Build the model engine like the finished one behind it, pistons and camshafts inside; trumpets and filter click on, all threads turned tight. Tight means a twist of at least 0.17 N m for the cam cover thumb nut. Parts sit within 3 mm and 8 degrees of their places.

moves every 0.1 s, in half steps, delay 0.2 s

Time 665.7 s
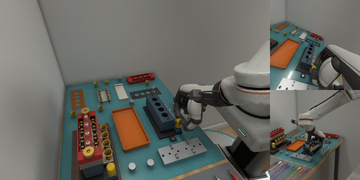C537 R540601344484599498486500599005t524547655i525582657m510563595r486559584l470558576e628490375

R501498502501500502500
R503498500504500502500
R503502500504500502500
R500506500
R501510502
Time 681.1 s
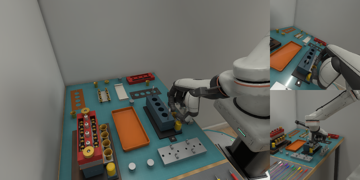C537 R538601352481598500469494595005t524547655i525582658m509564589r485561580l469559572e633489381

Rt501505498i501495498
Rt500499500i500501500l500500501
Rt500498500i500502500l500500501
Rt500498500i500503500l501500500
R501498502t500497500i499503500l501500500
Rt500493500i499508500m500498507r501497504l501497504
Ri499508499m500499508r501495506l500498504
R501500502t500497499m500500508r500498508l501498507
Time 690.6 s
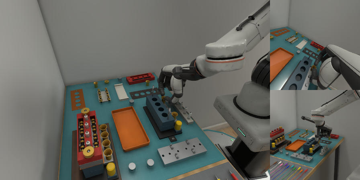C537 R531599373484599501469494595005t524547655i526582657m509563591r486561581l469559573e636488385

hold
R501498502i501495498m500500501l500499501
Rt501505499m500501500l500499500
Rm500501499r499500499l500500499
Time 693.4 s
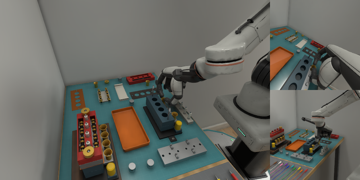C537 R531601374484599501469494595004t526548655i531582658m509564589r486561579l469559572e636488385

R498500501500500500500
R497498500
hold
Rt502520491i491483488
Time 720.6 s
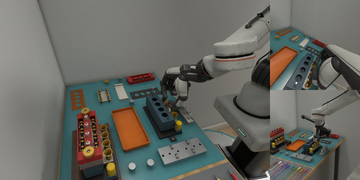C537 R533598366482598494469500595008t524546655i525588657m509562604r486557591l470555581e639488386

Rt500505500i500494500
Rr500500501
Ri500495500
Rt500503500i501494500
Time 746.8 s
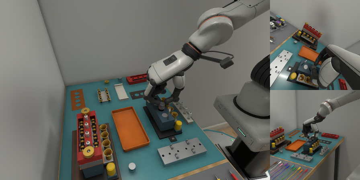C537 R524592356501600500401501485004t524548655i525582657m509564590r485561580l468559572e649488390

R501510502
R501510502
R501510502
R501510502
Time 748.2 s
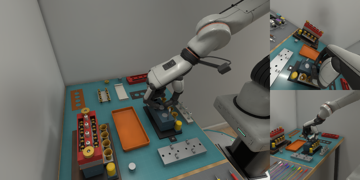C537 R524596356501600500401501485004t524548655i525582658m509564590r485561580l468559572e647488390

Rt500499500i500501500m500500501r500500501
Rm500500501r500500501
Rt500498500i500502500
Rt500498500i499505500m500499504r500499502l500499502
Rt500500499i499503499m500499508l502496504
Rm499500508r500497509l501499506
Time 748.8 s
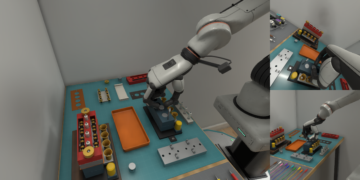C537 R524596356501600500401501485007t524546655i525585658m509564591r486560581l468559573e647488390

Rm499500508l501499504
Rm500498506r500500505l500501505
Ri500499500m500499505r500500503
R501492502r500500503l500500502
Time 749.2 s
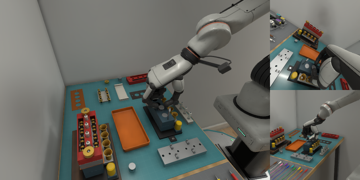C537 R524596356501600500401501485007t524547654i525587657m509562602r486558590l469557579e647488390

R501484502m500501502r500500503l500500502
R501484502r500499502
Rl501499502
hold
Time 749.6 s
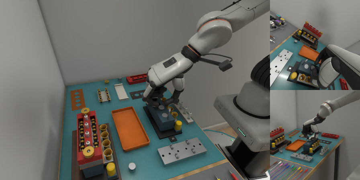C537 R524593356501600500401501485006t524547654i525587657m509562605r486557593l469557583e648488390

R500500500
Rt500501500i500498499l501499501
Rt500505500i501494499
Ri501495500
Rt500504500i500495500
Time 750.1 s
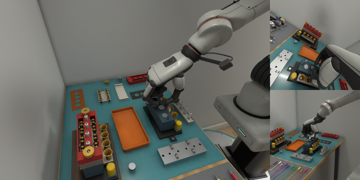C537 R524593356501600500401501485004t524548654i525584656m509562605r486557594l470555584e648488390

Rt500503500i500495500
Ri500495500
Rt500503500i501495500
Rt500504500i501496500
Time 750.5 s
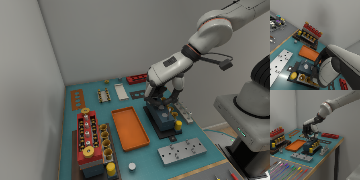C537 R524593356501600500401501485000t524553654i526578657m509562605r486557594l470555585e648488390

Rt500504500
R501502502t500504500
R501508502t500500499i500498499
R501510502t500501499i500496498m500500497r500501497l500501498
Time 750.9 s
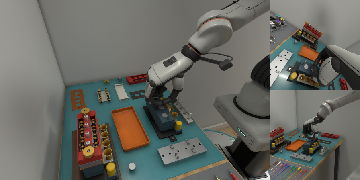C537 R524593356501600500401501485000t524557655i527575657m509562605r486557594l470555585e648488390

R501510502m500500495r500500496l500500496
R500510500r500500496l501500496
R500510500m500500496r500501496l501501497
R501514502t501505498i501496498
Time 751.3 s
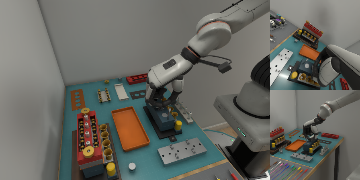C537 R524596356501600500401501485000t524556654i527573656m509562601r486557590l470556581e647488390

R501516502t502509496i502492496m500500496r500501497l500501497
R501518502t502511495i502490495m500500496r500501496l500501497
R503518500m500500496r500501496l500501497
R503518500m500500496r500501496l500501497
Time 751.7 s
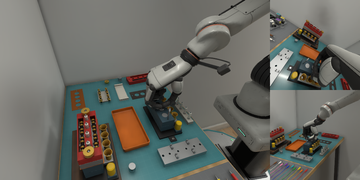C537 R524597356500600500401500485000t524557654i528573656m509562596r486558586l470557577e646488390

R503518500m500500496r499501496l500501497
R504520502m500501496r499501497l500501497
R504522502r499502498
R504528502m500501498
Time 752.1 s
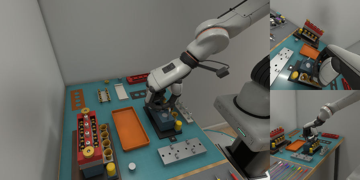C537 R524599356500600500401500485000t524557653i528572655m509563591r486559581l469559573e645488389

R504532502r500502499
R498500501500500500500
hold
hold
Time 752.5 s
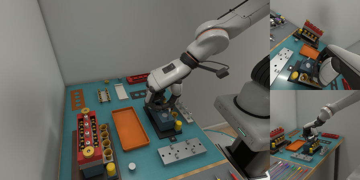C537 R524599356499600499401499485000t524557653i528572655m509564589r486561580l469559572e646488389

hold
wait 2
R502500499
R502498499t501508496i501494496m500501498r500501498l500501499
R501496502t501503499i500498499m500501496r500501497l500501497
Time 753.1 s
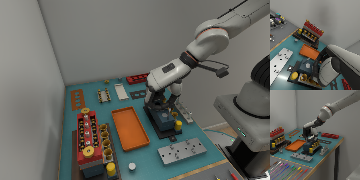C537 R524599356499600499401499485000t524557654i528572655m509564589r486561580l469559572e645488389

Rt501500500i499501501m500500499r500501499l500500499
Ri500501500m500499504r500499503l501498503
Rt500500499m500498507r500498505l501498505
R500494500m500499503r500499502l501499502
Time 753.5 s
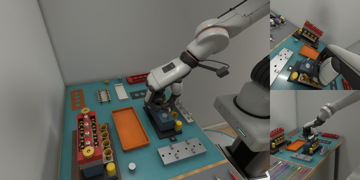C537 R524598356499600500401499485000t524556654i527574656m509564588r486562579l468559572e646488389

R499464498500504500500t500496500i499505500m500499506r500499502l501499502
R498434494500510500500t500489501i498514501m499500509r500499503l502496505
R490422475500522500500t500485502i497518501m499499508r500497510l500499506
R480430457500532497500t500488501i498514500m500500503r500499505l500499505
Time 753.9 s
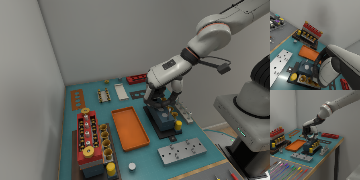C537 R523591355499600499401499489000t524551654i526581656m509562597r486559583l470556576e649488390

R469446440502538499500t500494500m500500503r499500503
R463478427502544499500i500502500m500500503r499500503l501500502
R459502415502548499500m500500505r500499504l501500503
R459522415500550500500i500499500r500500503
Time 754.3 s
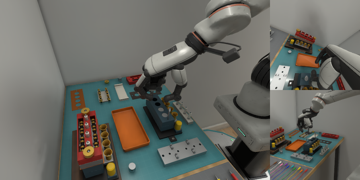C537 R517580342500600500402500518018t524539655i524594656m509562602r486558590l469555581e640488387

R458536418500550500500t500501500r500500502l501500502
R461546421499550498500
R464558424499550498500i500499500l500500501
R466564430500546500500
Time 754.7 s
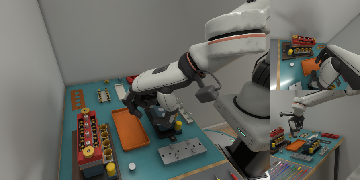C537 R508587324500600500416500554017t524540655i524594657m509562605r486558594l470555584e618494370

R471566439500536500500
R479566452500528500500
R487558472500516500500
R493546485497506500500
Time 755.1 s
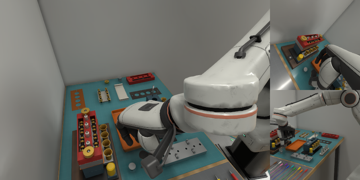C537 R501599311501600501434500575016t524540655i524593657m509562605r486558594l469555585e604504356

R498524494
hold
hold
hold
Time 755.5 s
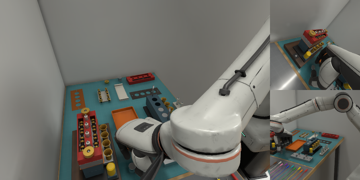C537 R500608308501600500438501579016t524540655i524593657m509562605r486558594l469555585e598511350

hold
R499502506
R498506507501498502500
R497514505
R500518503
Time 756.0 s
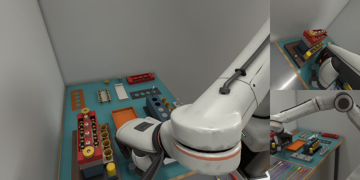C537 R499608309501600500438500578016t524540655i524593657m509562605r486558594l469555585e598511350

R503512503
hold
hold
R501498502
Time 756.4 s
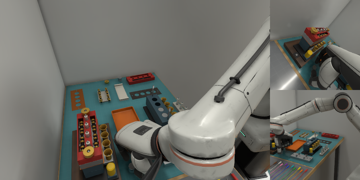C537 R499612309500600501438500578016t524540655i524593657m509562605r486558594l469555585e597511350

Rt500502500i500497500
Rt500504500i500495500
Rt500504500i500495500
Rt500503500i501495500
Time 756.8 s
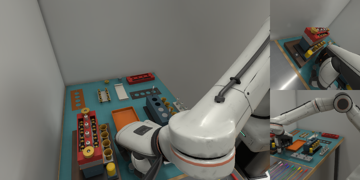C537 R499612309500600501438500578013t524542655i524591657m509562605r486558594l469555585e597511350

Rt500502500i501495500
Rt500502500i501495500
Rt500503500i500495500
Rt500504500i500495500
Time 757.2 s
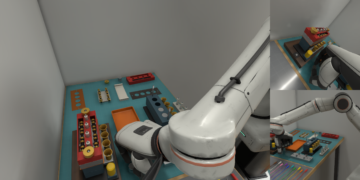C537 R499612309500600501438500578007t524545655i526585657m509562605r486558594l469555585e597511350

Rt500504500i500498500
Rt501502498i501497498m500500499r500500499l501500499
R503496503t501502498i501496497m500500496r500500496l501501497
R504476507500504500500t501504498i501494498m500500495l501501496
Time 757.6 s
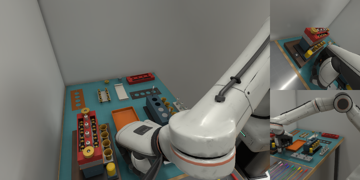C537 R499611309500600501438500578004t524547655i526583657m509562605r486558594l470555585e597511350

R507450518500510500500t500505498m500500495r500500496l501500496
R518434544498524501500t500506498m500500496r500500496l500501497
R531434570500540500500t501507498i501494497m500500496r500500496l500501497
R539442589499554498500t501508497i501493496m500500496r500501496l500501497
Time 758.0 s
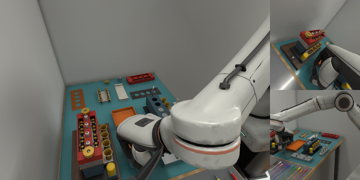C537 R501603313500600500445500584004t524547655i526581657m509562599r486557588l470556579e600508352

R543454599500564497500
R546462607500568497500t501509496i501491495m500501497r500501497l500501497
R546470604502568496500
R545480603503562497500t501511496i502490495m500501497r500501497l500501498
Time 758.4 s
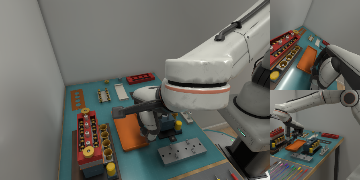C537 R510592334499600499487501599004t524547655i526581657m509562594r486558584l469558576e602503360

R543488597503554497500m500501497r500501497l501501498
R539494589502544496500
R532502574502532496500t501511495m500500498r499502498l500501499
R526514557503518497500
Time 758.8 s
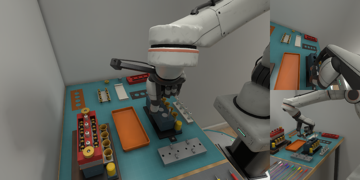C537 R519588354499600499528501596004t524547656i526581657m509564591r486559581l469559573e604499369

R518520537503508497500
R511514520
hold
hold
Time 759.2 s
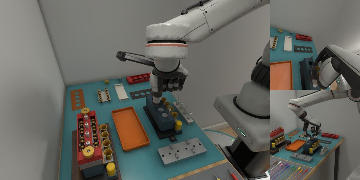C537 R523592363500600500537500593004t524547656i526581657m509563590r485561580l469560573e606498372

hold
hold
R503498500
R503500500
R503506500
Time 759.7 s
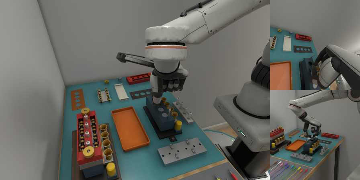C537 R523592363501600500537499593004t524547656i526581657m509563590r485561580l469560573e606498372

R503510500
R501510502
R501508502
R503508503
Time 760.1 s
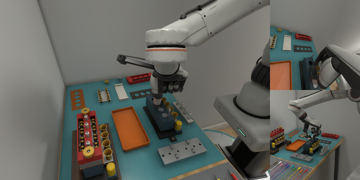C537 R523593363501600500537499593004t524547656i526581657m509563590r485561580l469560573e605498371

R503510503498498501500
R501510502
R501508502
R501508502
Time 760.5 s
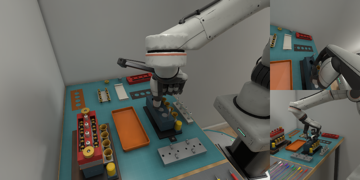C537 R523596363500600500536500593004t524547656i526581657m509563590r485561580l469560573e605498371

R501508502
hold
R501498502
hold
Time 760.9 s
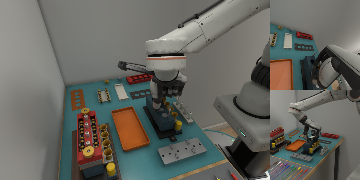C537 R523598363500600500536500593004t524547656i526581657m509563590r485561580l469560573e605499371

hold
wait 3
Rt502509496i502492496
Rt501503499i501497499
Rt500499500i500501500
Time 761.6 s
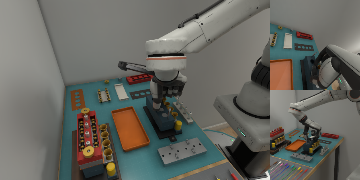C537 R523598363500600500536500593004t524547656i526581657m509563590r485561580l469560573e605499371

hold
Rt500497500i499502500
Rt500497500i499504500m500500501r500500501l500500501
Rt500499500
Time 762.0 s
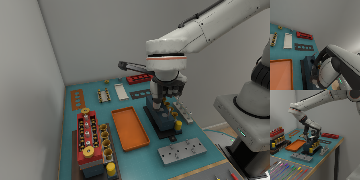C537 R523598363500600500536500593005t524546655i526582657m509563590r485561580l469560573e605499371

Ri500503500
Ri500502500
hold
Ri499500500
R501490502i500499500
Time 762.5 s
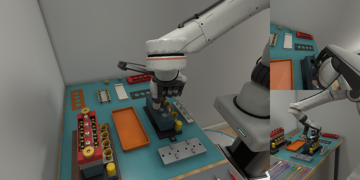C537 R523598363500600500536500593009t524545656i525587657m509563591r485561581l468560574e605499371

R501482502
R503478500t500501500i500501500m500499505r500499502l500499502
R503482500i500501500m500500508r500497508l502496505
R502488499t501502499m500500509l501498504
Rm500500508r500500505l502497505
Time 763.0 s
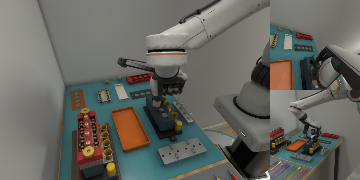C537 R523594362500600500536500593008t524545655i525587657m509563594r486560583l468559575e606498371

Rm500500503r500500503l501498504
Rm499500503r500499504l501498504
R501496504t500498500i500502499r500500503l501500503
R499470506501502502500t500494500i499506499m500500502r500500503
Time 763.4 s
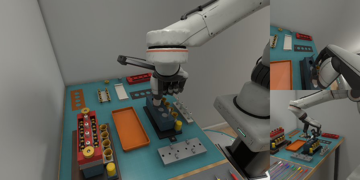C537 R523593362500600500536500593007t525547655i525587657m509563602r486558590l470555581e606498371

R496438508501504502500m500499502l500501502
R483424530501508502500
R464430560503514503500
R449456586502518506500
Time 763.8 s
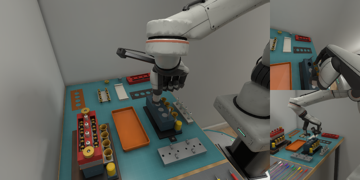C537 R522585364499600501538500593015t524541655i524593656m509562605r486558594l470555584e607497373

R440488598502522506500
R437512603505524506500
R437524600506524508500
R441534595506524508500
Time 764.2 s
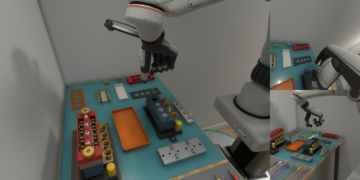C537 R510578382496600502551500586015t524541655i524593656m509562605r486558594l470555585e598501377

R442542597506524508500
R442548594506524508500
R444548590506522508500
R446552586506520508500
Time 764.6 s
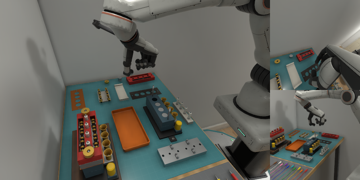C537 R497586403493599508566499575015t525541655i524593656m509562605r486558594l470555585e583511383

R451554579505518506500
R456552570505514506500
R463550559504508505500
R476542540503504503500
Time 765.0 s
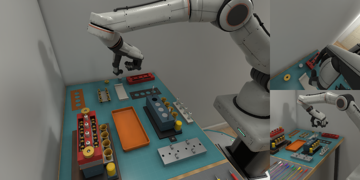C537 R485598422491599512577499564015t525541655i524593656m509562605r486558594l470555585e570525390

R484536528
R492520512
R498504504
hold
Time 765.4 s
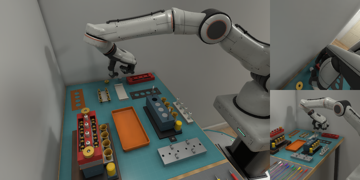C537 R480607430491599514579499561015t525541655i524593656m509562605r486558594l470555585e566533392

R502498499
hold
hold
hold
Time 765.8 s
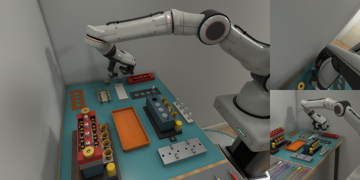C537 R480607430490599514579499562015t525541655i524593656m509562605r486558594l470555585e566532392

R503498497
hold
hold
hold
R501514502
